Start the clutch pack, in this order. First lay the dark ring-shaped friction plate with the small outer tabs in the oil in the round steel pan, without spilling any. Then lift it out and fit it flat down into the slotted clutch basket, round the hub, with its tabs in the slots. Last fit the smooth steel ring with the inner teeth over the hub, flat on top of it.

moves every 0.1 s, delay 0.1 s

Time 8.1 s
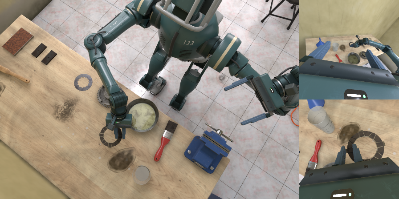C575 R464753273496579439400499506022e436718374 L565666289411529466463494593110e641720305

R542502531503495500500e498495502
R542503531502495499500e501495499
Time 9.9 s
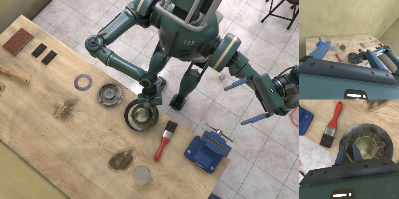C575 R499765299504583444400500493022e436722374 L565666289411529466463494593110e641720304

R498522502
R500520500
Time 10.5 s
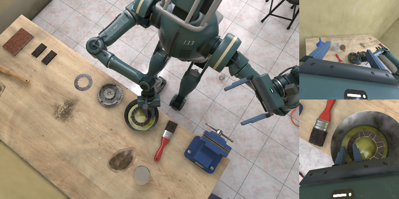C575 R497777300504583444400500493022e435728376 L565666289411529466463494593110e641720304

R500506500
R500504500
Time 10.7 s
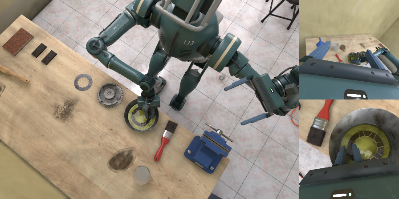C575 R497779300504583444400500493022e436729376 L565666289411529466463494593110e640721304

hold
hold
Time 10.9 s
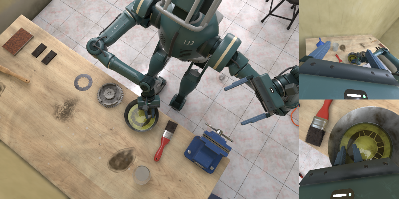C575 R497780300504583444400500493022e436730376 L565666289411529466463494593110e640721304

R500500500
R500499500
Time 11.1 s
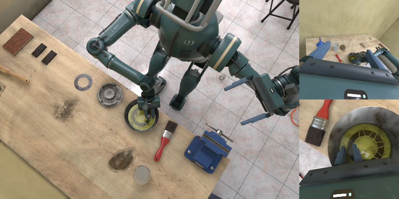C575 R497780300504583444400500493022e436730376 L565666289411529466463494593110e640721304

hold
R500499500500500500510
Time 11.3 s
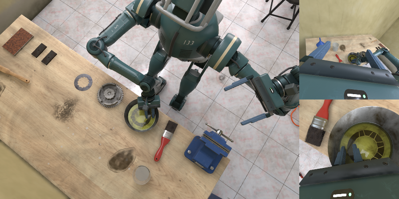C575 R497780300504583444400500493022e436730376 L565666289411529466463494593110e640721304

R500499500500500500508
hold
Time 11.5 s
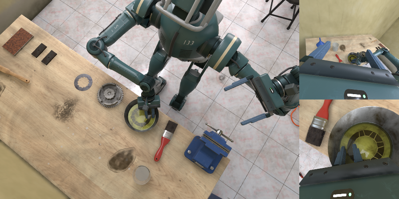C575 R497780300504583444400500493025e436730376 L565666289411529466463494593110e640721304

R500500500
hold
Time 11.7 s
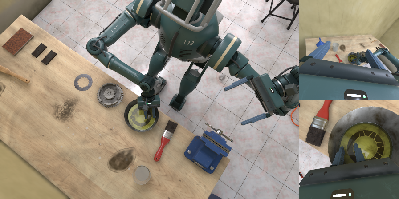C575 R497780300504583444400500493030e436729376 L565666289411529466463494593110e640721304

R500501500
hold
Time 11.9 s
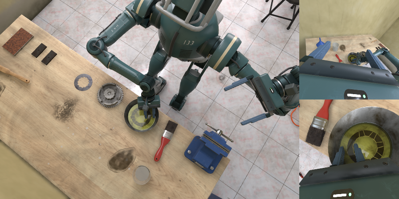C575 R497780300504583444400500493030e436729376 L565666289411529466463494593110e640721304

hold
hold
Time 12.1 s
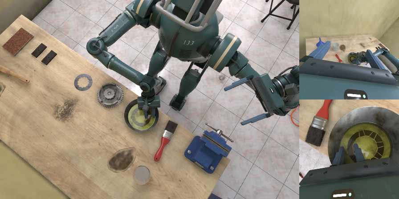C575 R497780300504583444400500493030e436730376 L565666289411529466463494593110e640721304

R500500500500500500470
hold
